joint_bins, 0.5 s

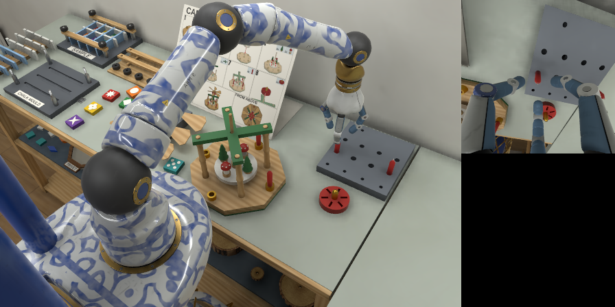R joints -10 67 -48 70 50 64 63, 624 -149 104, 0 1 -100, -24 -97 -1, 49, tips 0 -33 146, 28 16 146, -28 16 146. Torso joints 566. Base. Camera -153 -446 879, 52 46 -72, 60 -80 -8

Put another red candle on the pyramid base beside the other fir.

130 139 134 127 132 116 129 37 128 140 128 118 122 128 139 121 128 128 128 128 128
